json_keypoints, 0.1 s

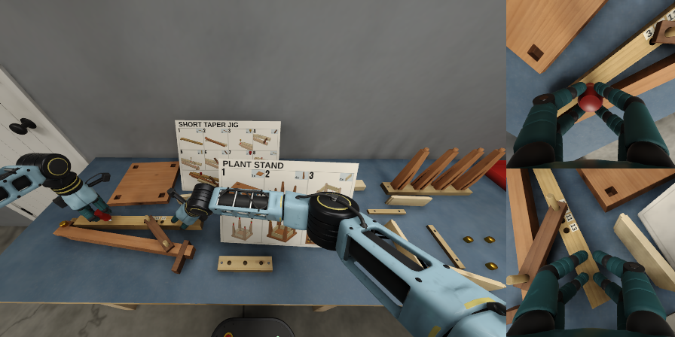R 448 245 61, 25 52 -82, 90 -43 0, 5, tips 19 -11 131, 19 10 131, -19 11 131, -19 -11 131. L 443 520 93, 0 0 -100, -64 -77 0, 9, tips 19 12 131, 19 -13 130, -19 -14 131, -19 13 130. Base. Head 0 45. Camera 134 2 617, 71 0 -71, 0 -100 0
{"right": {"points": [418.1, 182.8, 159.4, 436.4, 250.7, 61.3, 459.2, 239.9, 61.4], "thumb": [18.8, -11.0, 131.2], "index": [18.6, 10.4, 130.9], "middle": [-18.6, 11.1, 130.9], "ring": [-18.6, -10.6, 130.7]}, "left": {"points": [443.0, 520.5, 213.5, 434.0, 509.3, 93.4, 452.5, 531.6, 93.5], "thumb": [18.6, 11.8, 130.7], "index": [18.6, -13.4, 130.4], "middle": [-18.6, -13.8, 130.7], "ring": [-18.6, 13.1, 130.2]}, "base": [0.0, 0.0, 0.000], "head": [-0.001, 0.787]}

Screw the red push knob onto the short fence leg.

{"right": {"points": [417.7, 183.0, 153.7, 435.8, 250.5, 55.4, 458.6, 239.7, 55.4], "thumb": [18.8, -11.2, 131.3], "index": [18.6, 10.7, 131.0], "middle": [-18.6, 11.2, 131.3], "ring": [-18.6, -10.6, 131.2]}, "left": {"points": [443.8, 520.8, 212.2, 437.7, 513.0, 92.2, 450.5, 528.4, 92.2], "thumb": [17.2, 3.7, 127.6], "index": [21.6, -1.3, 125.3], "middle": [-15.6, 0.2, 123.8], "ring": [-15.6, 0.2, 124.4]}, "head": [-0.004, 0.785]}
